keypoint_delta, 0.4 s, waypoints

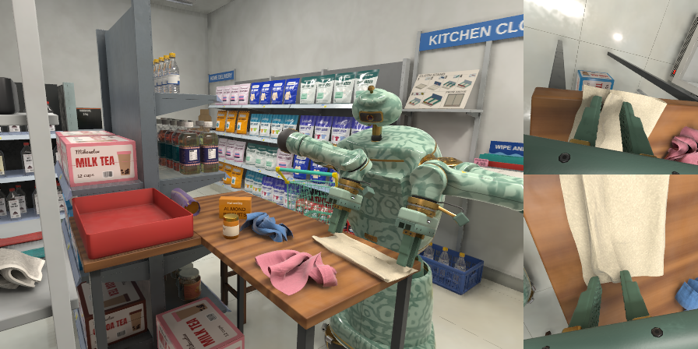R 229 349 901, -28 94 -19, -74 -34 -58, 24. L 350 349 698, -28 94 -20, -75 -34 -57, 24. Base. Camera 374, 0 20 98, 100 -2 0

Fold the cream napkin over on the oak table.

R511494509542502527538520525 L513493510537521527540503529 B500500500
